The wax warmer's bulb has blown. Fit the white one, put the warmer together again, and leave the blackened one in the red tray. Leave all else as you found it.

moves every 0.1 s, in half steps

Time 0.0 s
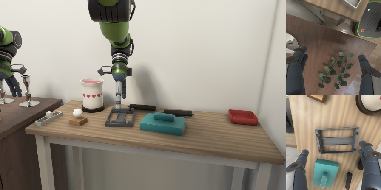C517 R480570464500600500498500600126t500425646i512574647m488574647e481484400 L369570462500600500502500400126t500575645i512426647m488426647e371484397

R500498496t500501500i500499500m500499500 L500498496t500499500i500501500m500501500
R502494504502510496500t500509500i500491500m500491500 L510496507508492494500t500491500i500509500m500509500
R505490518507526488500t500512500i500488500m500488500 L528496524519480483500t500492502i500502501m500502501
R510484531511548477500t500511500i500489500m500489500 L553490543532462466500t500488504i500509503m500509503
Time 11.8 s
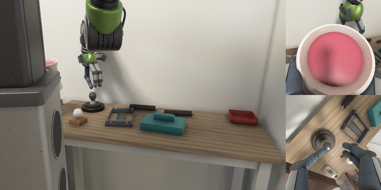C517 R446563497522594473559465428046t500468646i512531647m488531647e473504417 L406548472543550575587500451081t500550645i512454647m488450646e379515354

R477502507
R496500500
hold
hold
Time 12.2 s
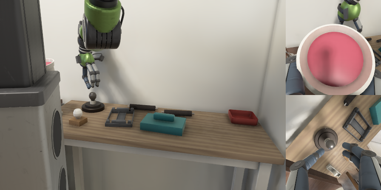C517 R444563498522594473559465427046t500468646i512531647m488531647e472503418 L405548472543550575587500451081t500550645i512454647m488450646e379515353

hold
hold
R502498496
hold
hold
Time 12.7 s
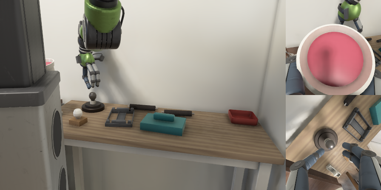C517 R445563498522594473559466427046t500468646i512531647m488531647e472503418 L405548472543550575587500451081t500550645i512454647m488450646e379515353

hold
R502522500 L500496498492500503500
R504544502500502500500 L500496498485500508500
R504560500 L500494500479500512500
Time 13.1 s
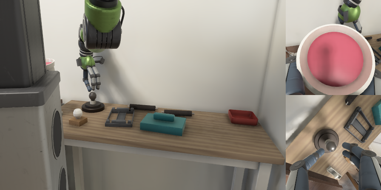C517 R445567498522594473559465427046t500468646i512531647m488531647e472503418 L405548472541555573587500451081t500550645i512454647m488450646e379515354

R502556500 L502494498476500513500
R502538498 L502494500476500513500
L502494498478500514500
L500494498485500508500
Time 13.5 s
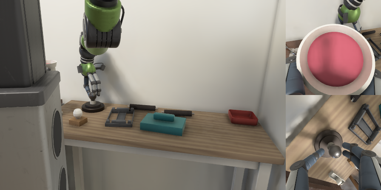C517 R445574498522594473558465427046t500468646i512531647m488531647e472502419 L405548472536567564587500451081t500550645i512454647m488450646e379515358

hold
hold
L500498496
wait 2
R500498498
hold
L502496496
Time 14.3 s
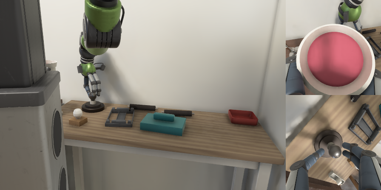C517 R445574498522594473558465427046t500468646i512531647m488531647e472502419 L405548472536569563587499451081t500550645i512454647m488450646e379515359

hold
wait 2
R498498496
R497500494
R497500494500498500500
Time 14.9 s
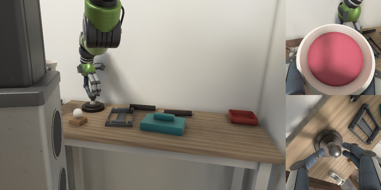C517 R445574498522594473558465427046t500468646i512531647m488531647e472502419 L405548472536569563587499451081t500550645i512454647m488450646e379515359

hold
hold
hold
Rt500505500i500494500m500494500
hold
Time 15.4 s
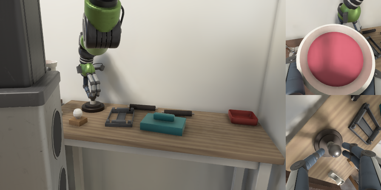C517 R445574498522594473559465427042t500470646i512529647m488529647e472502419 L405548472536569563587499451081t500550645i512454647m488450646e379515359

Rt500505500
Rt500505500i500494500m500494500
Rt500505500i500494500m500494500
Rt500505500i500494500m500499500
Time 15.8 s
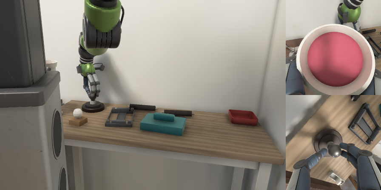C517 R445574498522594473559465427030t500476646i512523647m488524647e472502419 L405548472536569563587500451081t500550645i512454647m488450646e379515359

Rt500505500i500500499m500500499
Rt500502500
Rt500505498i500494498m500493498
Rt500509496i500488497m500488497
Rt500513495i500484496m500485496
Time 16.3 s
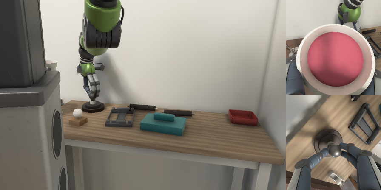C517 R445574498522594473559465427026t500479645i512522647m488523647e472502419 L405548472536569563587500451081t500550645i512454647m488450646e379515359

Ri500486496
hold
R500502498
R498502498500488500500
R498502496500464500500
R497502494500430502500
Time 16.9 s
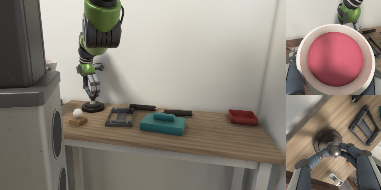C517 R445574498524594475564465431026t500479645i512522647m488522646e471502419 L405548472536569563587500451081t500550645i512454647m488450646e379515359

R495502491500396502500
R495502487500372502500
R498502486500358500500
R500502486500354500500
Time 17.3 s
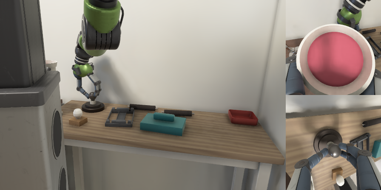C517 R444574497534594495593465486026t500479645i512521646m488522646e472503417 L405548472536569563587499451081t500550645i512454647m488450646e379515359

R504502486500354502500
R506502487498354502500
R508502487498354502500
R509502489498354500500
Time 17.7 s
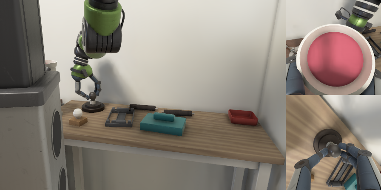C517 R444574496526594523571465562026t500479645i512521646m488522646e473505413 L405548472536569563587499451081t500550645i512454647m488450646e379515359

R511502491498356500500
R513502493498356500500
R515502496498356500500 Li500517498
R514502498500354498500
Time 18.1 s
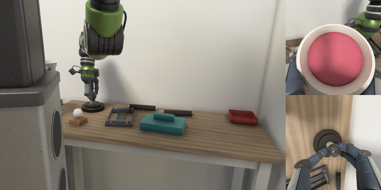C517 R445574495499594535500465594026t500479645i512521646m488522646e474507411 L405548472536569563587499451081t500550645i512454647m488450646e379515359

R514502502500354498500
R514502504500356498500
R511502505500356498500
R509502507500356498500
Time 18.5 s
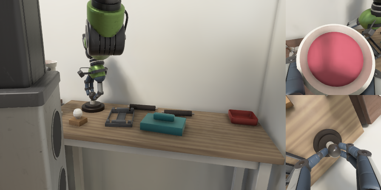C517 R446574496473594523429465561026t500479645i512521646m488522646e475506412 L405548471536569563587500451081t500550645i512454647m488450646e379515359

R507502509500354498500
R505502511500354498500
R503502510502354498500
R501502510502356498500
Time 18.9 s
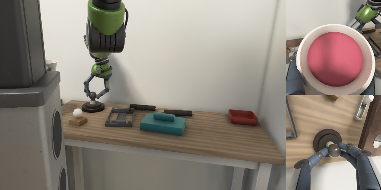C517 R447574496465594494408465486026t500479645i512521646m488522646e475505415 L405548472536569563587500451081t500550645i512454647m488450646e379515359

R497502510502356498500
R495502509502356498500
R493502507502354500500
R493502505502368500500
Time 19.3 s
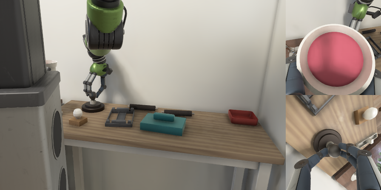C517 R446574497482594470450465421026t500479645i512521646m488522646e473503419 L405548472536569563587500451081t500550645i512454647m488450646e379515359

R494502503502390500500
R496502502502424500500
hold
R498504500502484502500
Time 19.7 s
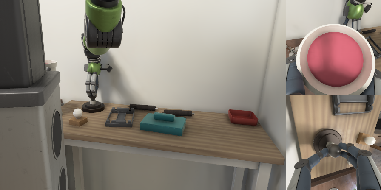C517 R446574498499594465496465406026t500479645i512521646m488522646e473502420 L405548472536569563587500451081t500550645i512454647m488450646e379515359

hold
hold
L500498498
R500502500t500506498i500494499m500494499
Rt500499500i500499500m500499500
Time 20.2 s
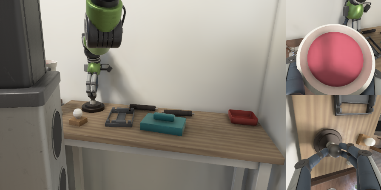C517 R446574498499594465498465406026t500480645i512522647m488523647e473502419 L405548471536569563587500451081t500550645i512454647m488450646e379515359

R500500500t500498500i500501500m500501500
R500498498t500497500i500502500m500502500
R502498498502512500500t500496500i500503500m500503500
R504498496500534500500t500495500i500504499m500504499
